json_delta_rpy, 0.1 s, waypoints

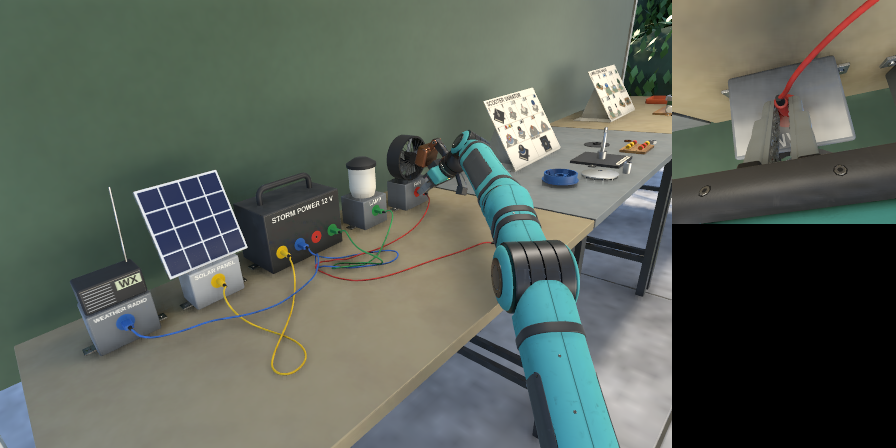R 677 -975 59, 70 -20 -69, 27 96 0, 11. Camera 216 217 500, 52 -76 -39, -84 -53 -9

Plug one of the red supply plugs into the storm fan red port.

{"arm": {"position": {"x": 8.6, "y": -1.7, "z": -1.9}, "rotation": {"roll": -0.6, "pitch": -0.8, "yaw": -0.1}, "grip": 0.00}}
